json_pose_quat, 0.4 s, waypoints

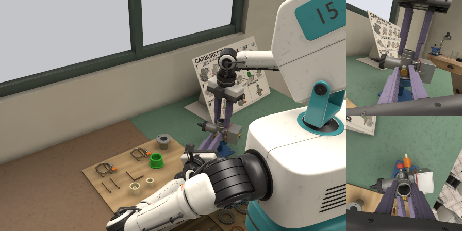R 544 -24 142, 0 0 -100, -91 -42 0, 34. L 514 15 100, 67 -74 0, -69 -62 37, 22. Base. Camera -437 557 914, 78 -30 -55, -36 -93 1
{"right": {"position": [0.544, -0.024, 0.142], "rotation": [0.000, 0.843, -0.537, 0.002], "gripper": 0.034}, "left": {"position": [0.514, 0.015, 0.100], "rotation": [0.405, 0.687, -0.161, 0.581], "gripper": 0.022}, "base": [0.000, 0.000, 0.000]}

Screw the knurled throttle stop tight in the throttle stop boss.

{"right": {"rotation": [-0.002, 0.843, -0.537, 0.001], "gripper": 0.000}, "left": {"position": [0.514, 0.016, 0.100], "rotation": [0.603, 0.695, 0.124, 0.371]}}
